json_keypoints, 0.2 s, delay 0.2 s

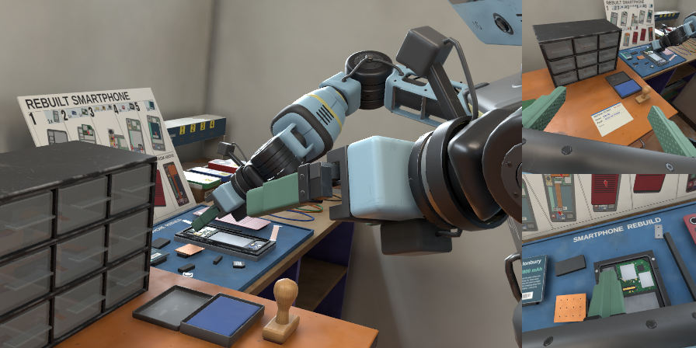R 645 -181 46, 68 -14 -72, -21 -98 0, 0. L 371 446 289, 64 -64 -42, -74 -66 -13, 110. Base. Camera 340 923 419, 17 -96 -22, -97 -20 10
{"right": {"points": [564.0, -164.2, 133.0, 647.1, -171.5, 46.2, 643.0, -191.0, 46.2]}, "left": {"points": [293.3, 522.1, 339.2, 322.6, 402.5, 280.5, 418.6, 488.6, 296.8]}, "base": [0.0, 0.0, 0.000]}

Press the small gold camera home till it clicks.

{"right": {"points": [562.4, -166.7, 118.8, 645.6, -173.9, 32.1, 641.5, -193.5, 32.1]}, "left": {"points": [293.2, 522.2, 339.1, 322.5, 402.6, 280.3, 418.5, 488.6, 296.6]}, "base": [0.0, 0.1, 0.000]}
